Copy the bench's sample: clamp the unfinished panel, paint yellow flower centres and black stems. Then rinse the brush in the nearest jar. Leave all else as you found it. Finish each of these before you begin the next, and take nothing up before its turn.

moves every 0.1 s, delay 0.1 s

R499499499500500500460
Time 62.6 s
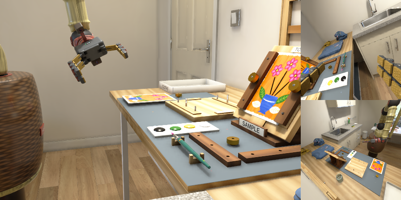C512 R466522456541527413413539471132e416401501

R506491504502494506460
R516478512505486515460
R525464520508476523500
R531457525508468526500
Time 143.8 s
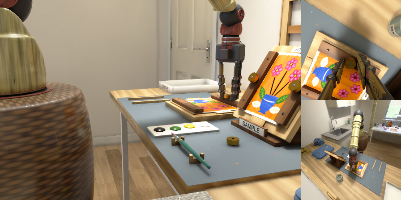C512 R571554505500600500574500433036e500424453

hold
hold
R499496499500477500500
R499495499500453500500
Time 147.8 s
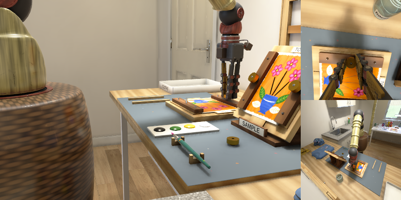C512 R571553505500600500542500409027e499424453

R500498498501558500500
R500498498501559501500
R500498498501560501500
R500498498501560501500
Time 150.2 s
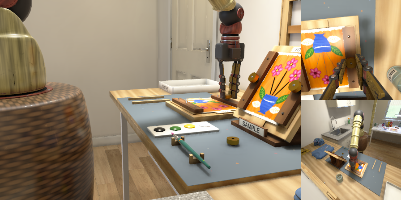C512 R570553505500600499599501514027e499425453

R500498498501559500500
R500498498501555500510
R500498498501538500509
R500498498500518500500
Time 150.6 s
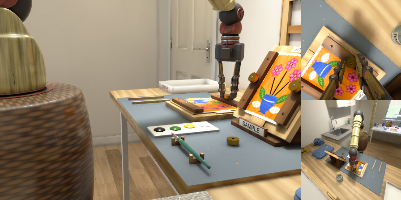C512 R570553505500600500580500440027e499424453

R500498498500505500500
hold
hold
hold
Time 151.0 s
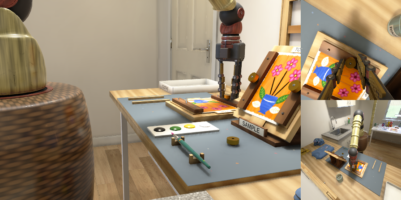C512 R571553505500600500574500433036e499424453

hold
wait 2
R499498498500475500500
R499498498500450500500
R499498499500438499500
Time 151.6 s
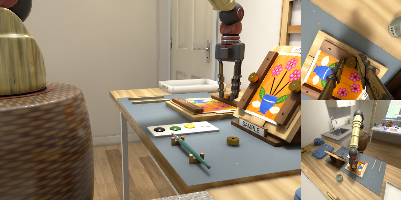C512 R571553505500600500576500435036e499424453

R500498499500437499500
R500498498500437499500
R500498498500437500500
R500498498499437500500
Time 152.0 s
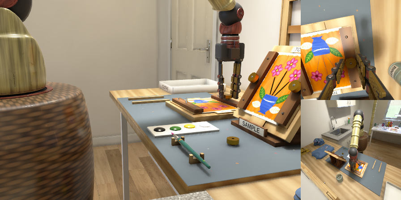C512 R571553505500600500596500527036e499424453

R500498499499437499500
R500498499500437499500
R499498499500436500500
R500498498500436500500
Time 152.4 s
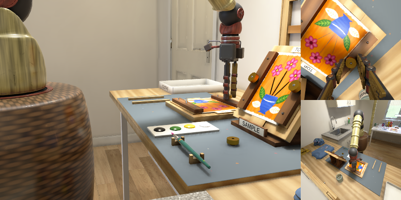C512 R571553505500600500540500592036e499424453

R500498499500437499500
R500498499500437499500
R500498499499437499500
R500499499499437500500
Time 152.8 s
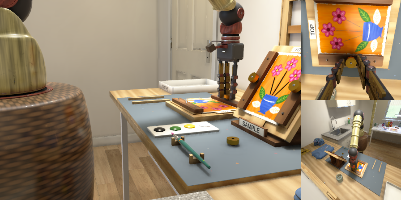C512 R571553505500600500453500588036e499424452

R499499499500437500500
R499498499500437500500
R500497498500436499500
R500498499500436499500
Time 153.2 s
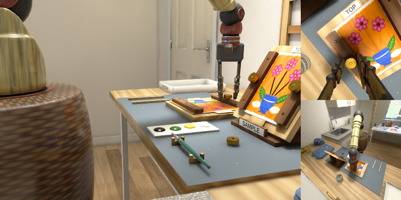C512 R571553505500600500402500518036e499425453

R499499499500437499500
R499499499500437499500
R499498499500437499500
R499498498500437500500
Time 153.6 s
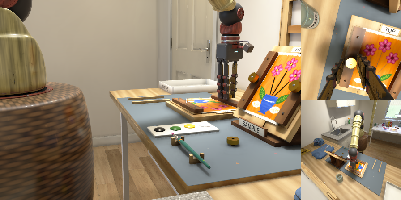C512 R571553505500600500418500443036e499425453

R499498498499437500500
R499498498499437499500
R499498499500440499464
R499498499500459500500
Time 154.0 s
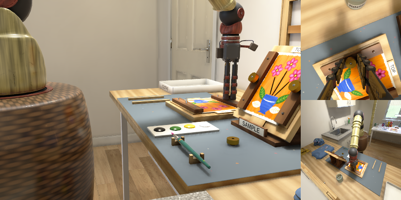C512 R571553505500600500504500400036e499425453

R500499498500481500500
hold
hold
R499497499
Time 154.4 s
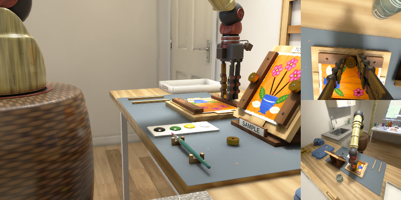C512 R571553505500600500541500409032e499425453

hold
hold
hold
hold
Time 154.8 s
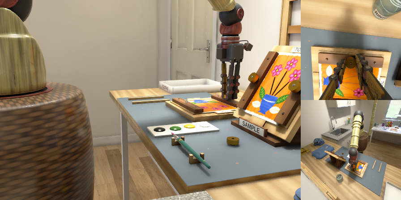C512 R571553505500600500541500409027e499425453

hold
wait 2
R500496498501524500500
R500496499501549500500
R500496499501562501500
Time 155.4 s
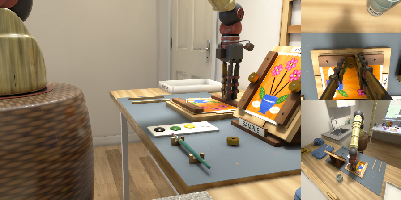C512 R571553505500600500530500405027e499425453

R500496499501563501500
R500496499501564500500
R500496499501564500500
R500496499501563500500
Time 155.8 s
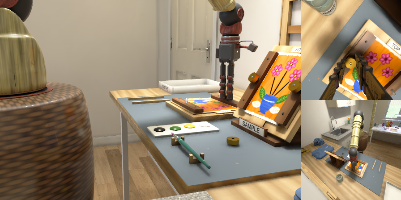C512 R571553505500600499436500423027e499425453

R500497499501563500500
R500497499501563500500
R500496498501563500500
R500496498501563500500
